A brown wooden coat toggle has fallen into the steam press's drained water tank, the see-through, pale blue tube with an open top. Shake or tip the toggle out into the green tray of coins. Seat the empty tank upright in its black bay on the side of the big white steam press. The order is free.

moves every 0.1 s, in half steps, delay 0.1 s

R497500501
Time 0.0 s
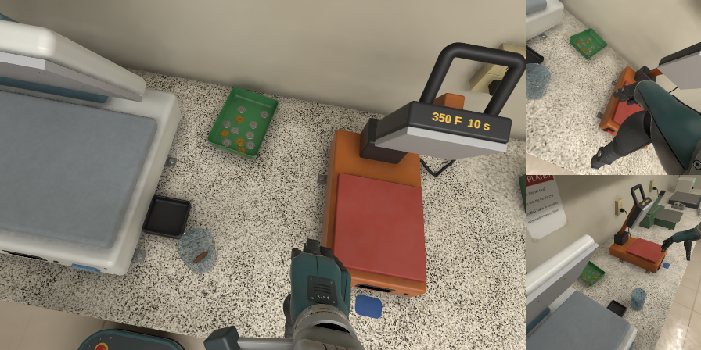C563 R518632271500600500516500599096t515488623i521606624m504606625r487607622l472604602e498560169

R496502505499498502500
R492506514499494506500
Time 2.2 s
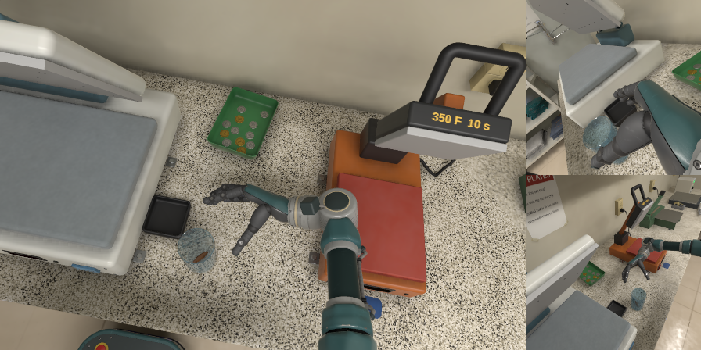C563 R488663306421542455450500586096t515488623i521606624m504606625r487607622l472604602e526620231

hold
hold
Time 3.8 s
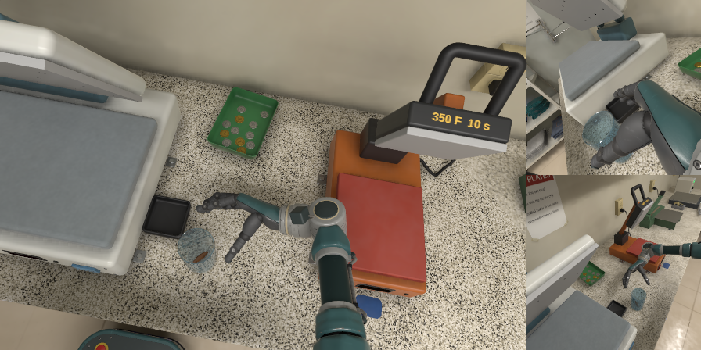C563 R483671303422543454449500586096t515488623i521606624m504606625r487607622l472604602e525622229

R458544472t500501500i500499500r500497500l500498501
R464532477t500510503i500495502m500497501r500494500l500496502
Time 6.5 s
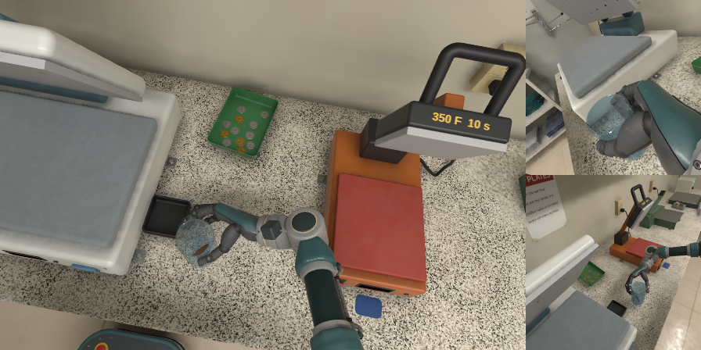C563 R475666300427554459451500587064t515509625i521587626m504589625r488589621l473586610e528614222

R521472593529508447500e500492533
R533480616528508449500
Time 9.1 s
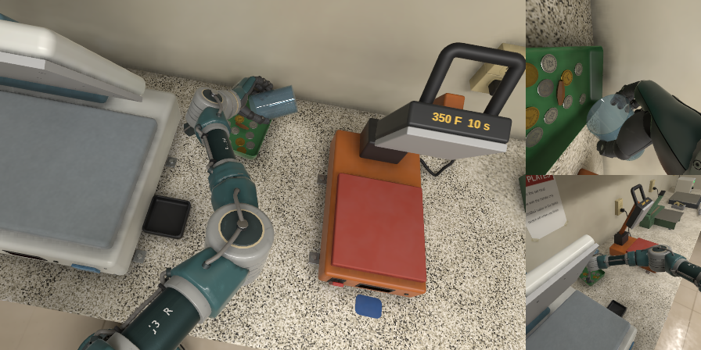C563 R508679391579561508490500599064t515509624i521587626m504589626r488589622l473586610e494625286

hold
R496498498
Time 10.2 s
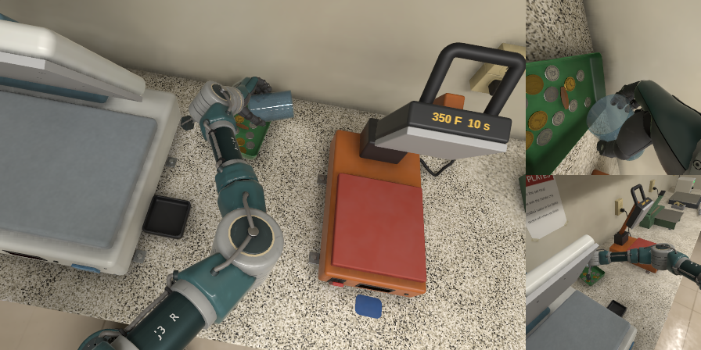C563 R505678388558581506489501599064t515509624i521587626m504589626r488589622l473586610e501623281

R469456444494498566500e556474451
R465448433493498567500
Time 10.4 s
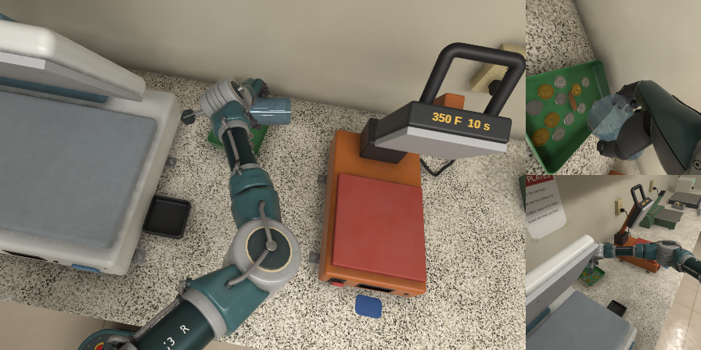C563 R502674382538592504488501599064t515509624i521587626m504589626r488589622l473586610e507620276

R459448422492498567500
R454456413492498567500
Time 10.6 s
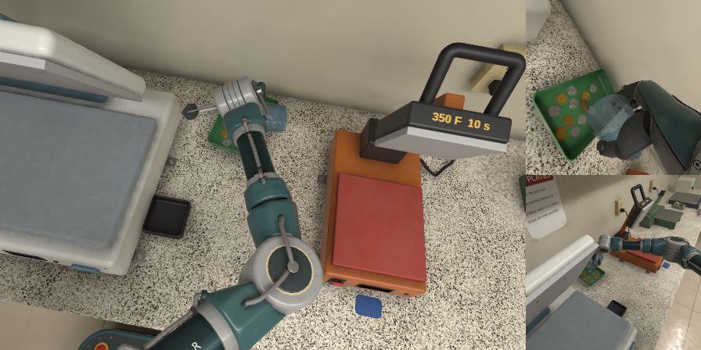C563 R498669375516599502488500599064t515509624i521587626m504589626r488589622l473586610e512619269

R447464403492500567500
R444470395492500567500
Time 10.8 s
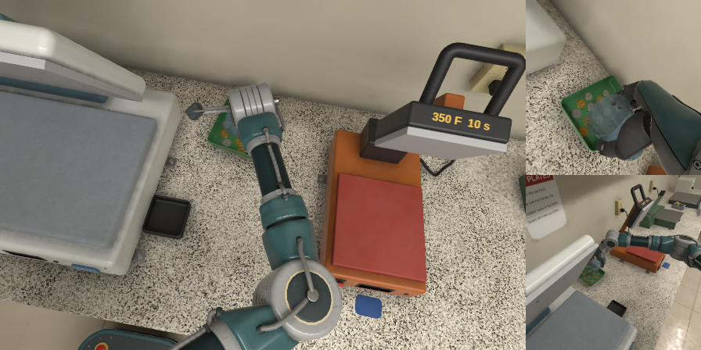C563 R492666365493600499487500599064t515509624i521587626m504589626r488589622l473586610e517619261

R440476391492500567500
R437484388492502567500
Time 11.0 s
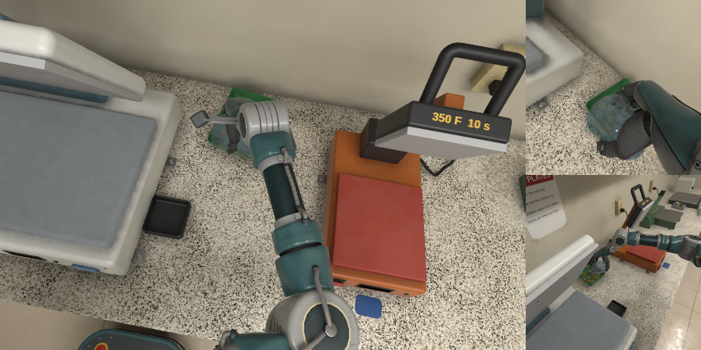C563 R485663354470595497487500599064t515509624i521587626m504589626r488589622l473586610e521620251

R431494387492504567500e529498403
R427504390492504565500e523494407
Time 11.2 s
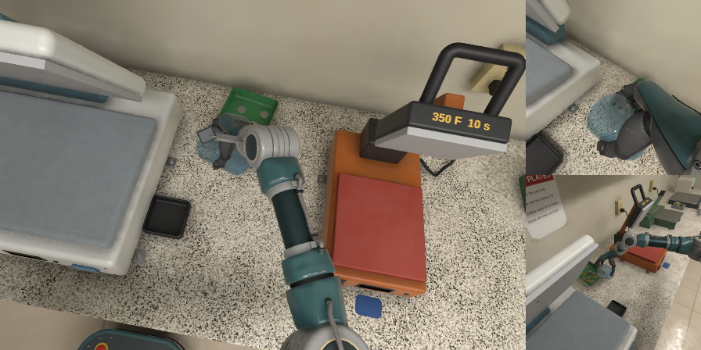C563 R478662343449586495489499599064t515509624i521587626m504589626r488589622l473586610e524619241

R424520397493504563500
R423536408494506561500
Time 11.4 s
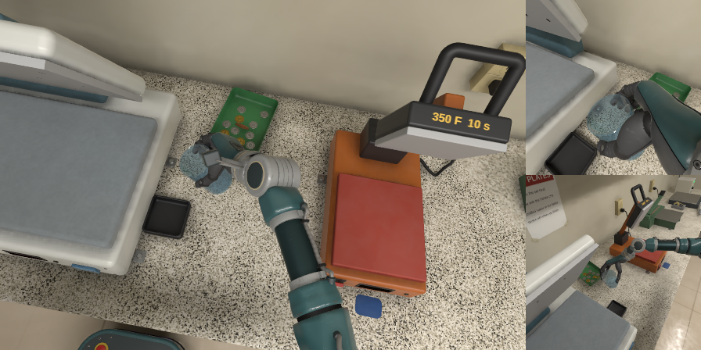C563 R470663333432573494491499600064t515509624i521587626m504589626r488589622l473586610e526619232

R428544427496506553500
R437542451498506539500
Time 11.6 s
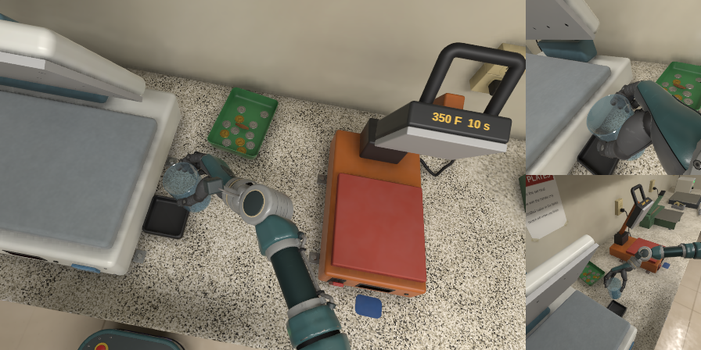C563 R462666325419559495493499600064t515509624i521587626m504589626r488589622l473586610e526621226

R448526474499506522500
R461512489498504508500
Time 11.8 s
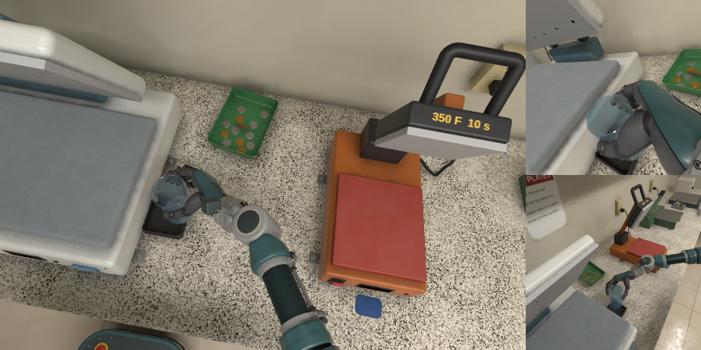C563 R456669322414550498496499600064t515509624i521587626m504589626r488589622l473586610e525623224

R477502496
R490500498
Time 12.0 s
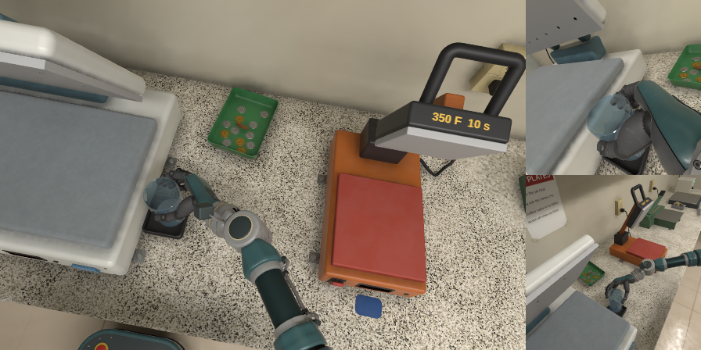C563 R454670322414550497496499600064t515509624i521587626m504589626r488589622l473586610e525624225

hold
hold
R493500497
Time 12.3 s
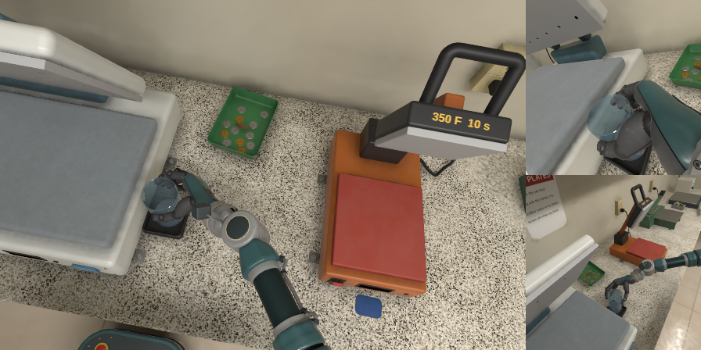C563 R454670321414550497496499600064t515509624i521587626m504589626r488589622l473586610e525624225

R488502497
R486510498499500502500
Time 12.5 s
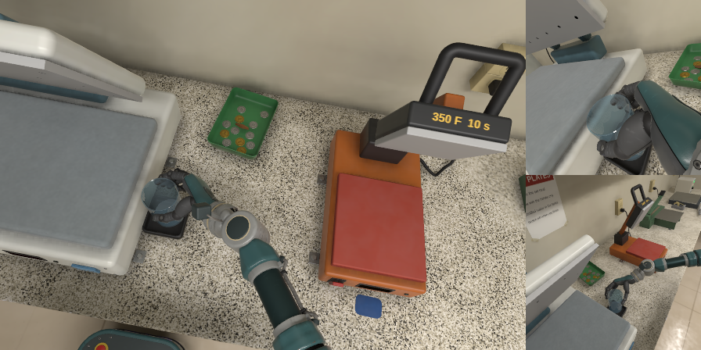C563 R454670321414550497496499600064t515509624i521587626m504589626r488589622l473586610e525624225

R488518497
R491524496
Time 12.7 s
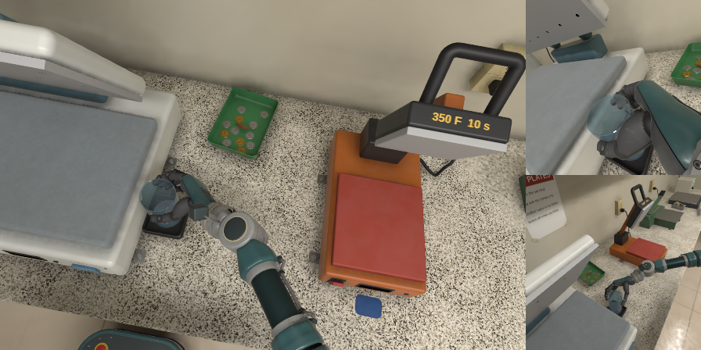C563 R453671321413550497496500600064t515509624i521587626m504589626r488589622l473586610e525626225

R495524498
R496524498t501520498i499488500m500494499r501498500
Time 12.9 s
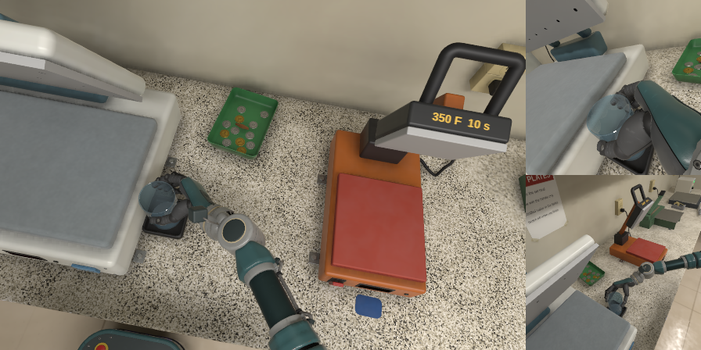C563 R452674321413550497496500600064t515509624i521587626m504589626r488589622l473586610e524627225

R498522499
R498516499
